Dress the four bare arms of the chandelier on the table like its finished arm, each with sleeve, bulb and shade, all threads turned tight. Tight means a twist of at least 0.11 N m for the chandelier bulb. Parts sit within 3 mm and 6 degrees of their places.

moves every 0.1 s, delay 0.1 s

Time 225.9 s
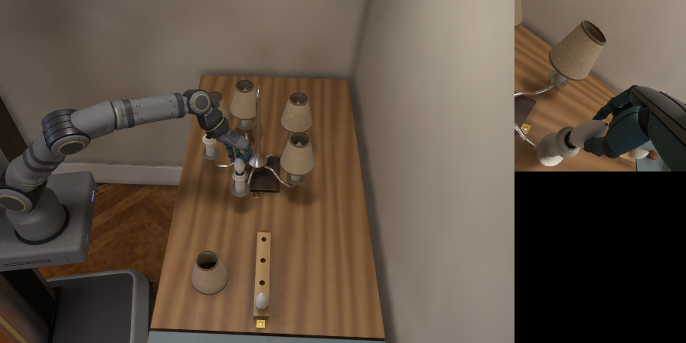C550 R488735461501600502593500463013t510521605i514555605m505538559e392680432

Rt501496499i499505500
Rt500496499i500505500
Rt496498500i504503500
R501500499t490501500i510499500
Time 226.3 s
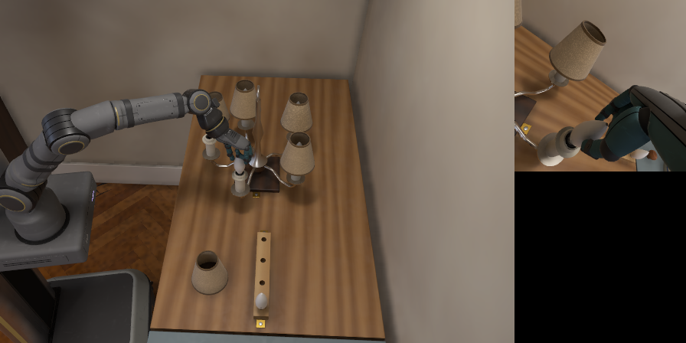C550 R488735462501600502593500463018t512518604i513560605m505538559e392680432

Rt486505500i514495500
Rt487507500i513493500
Rt494509500i506492499
Rt503511500i498490498
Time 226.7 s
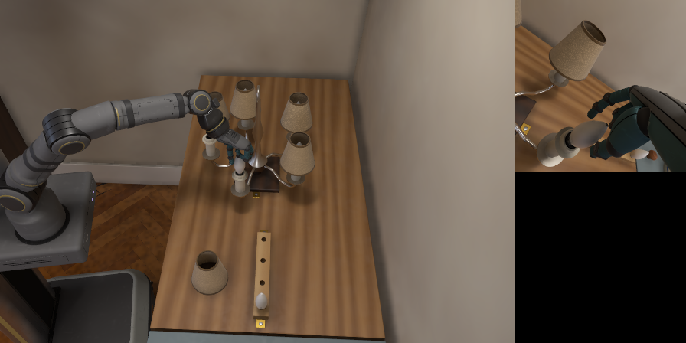C550 R488735462501600502593500463014t499521605i526556605m505538559e392681432

Rt510513499i493487497
Rt511508500
Rt510507500i494492498
Rt510507499i494493497
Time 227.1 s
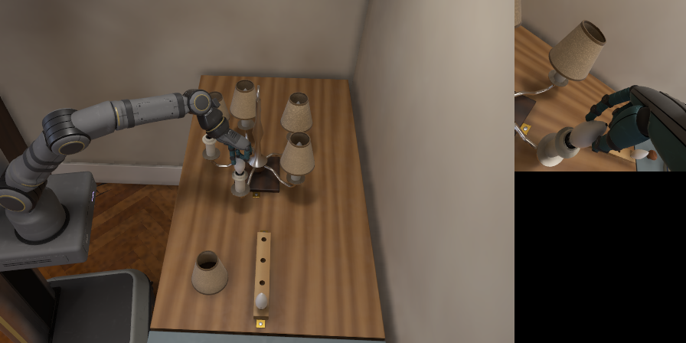C550 R488735461501600502593500463004t499528605i526549605m505538559e392681432

Rt511507498i494493496
Rt512508498i494493496
Rt512509497i494492496
Rt512511497i494492497
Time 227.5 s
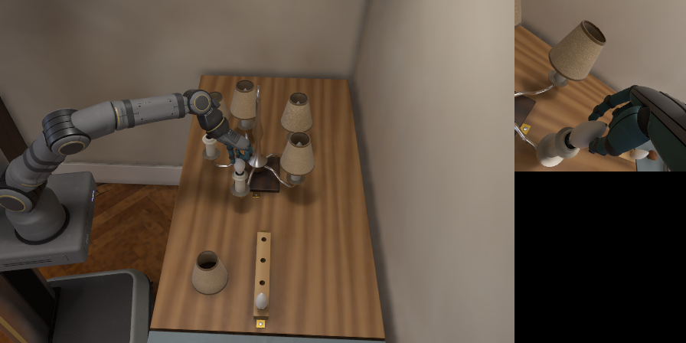C550 R488735461501600502593500463009t503523605i521552605m505538559e392681432

Rt511512497i495491497
Rt510513497i496490497
R500500500t504500499i496502500
Rt503498499i498504500
